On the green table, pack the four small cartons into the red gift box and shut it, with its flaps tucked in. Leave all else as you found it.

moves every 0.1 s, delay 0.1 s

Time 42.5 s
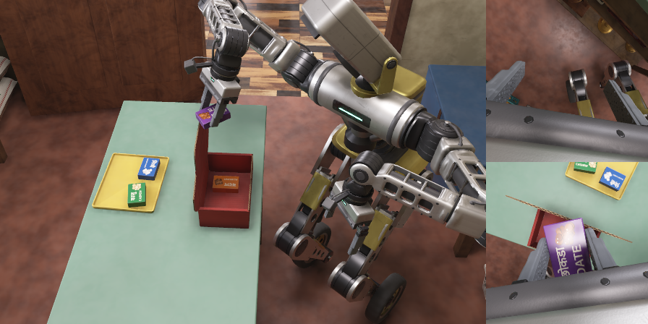C545 R479725511467594492459493591049e481684585 L556767454484599494464500593110e627720422

R517546508499520502500e499500493
R507555509498519502500e494506494
R499559511497517502500e491511494
R495559511497515503500
R493557512497514503500
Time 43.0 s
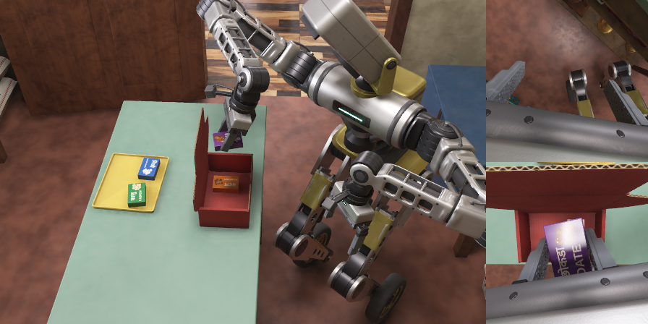C545 R483753516461592501491495599049e478687581 L556767454484598494464500593110e627720422

R492553511496512503500e482527494
R493540509496509502500e483530497
R495527507498506502500e486526499
R498513503499503501500
hold
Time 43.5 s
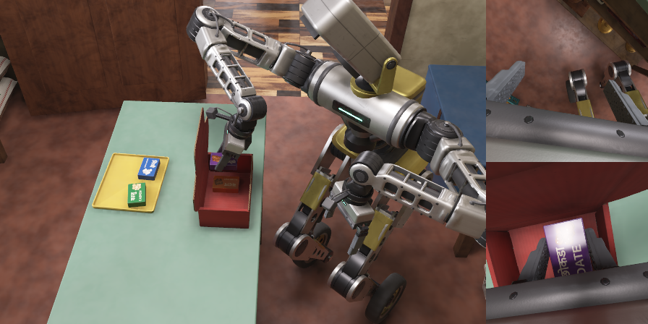C545 R480772521458591503506500600049e471699579 L556767454484599494464500593110e627720422

hold
hold
hold
R500509500
R500518501
R501526501e492518492
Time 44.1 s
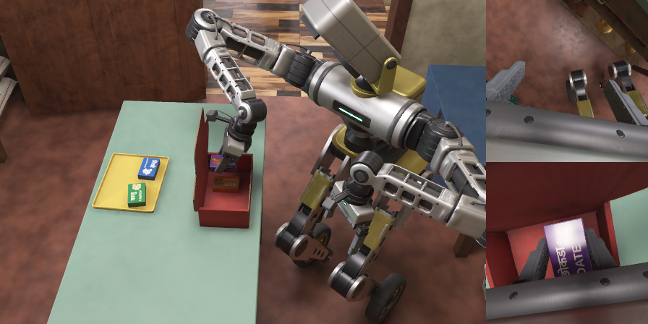C545 R480776521458591503506500600049e470700578 L556767454484599494464500593110e627720422

R501528500e491522491
R500527500e493520492
R500523500e494519495
R500517500e496515496 L500500500
R500511500e497512498
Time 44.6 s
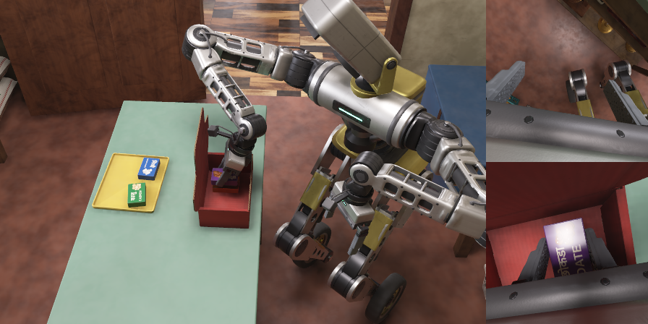C545 R480788521458591503506500600049e466711575 L556767454484599494464500593110e627720422

hold
R500501500500500500513
hold
hold
hold
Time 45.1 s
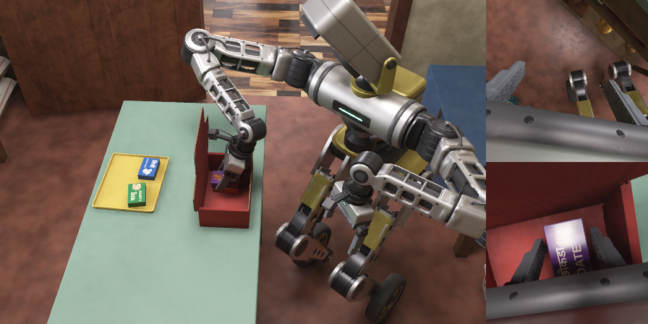C545 R480790521458591503506500600062e466712575 L556767454484599494464500593110e627720422

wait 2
R500490500
R500479500
R501468500
R501460502500499499500
R503453510501494496500
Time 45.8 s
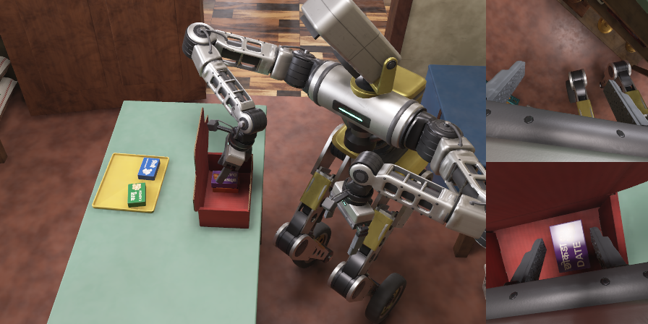C545 R480777521458591503505500600062e468707579 L556767454484599494464500593110e627720422

R505449520503489493500
R505449529503483492500
R503451534503479491500
R495457537502476491500
R487464536499474492500
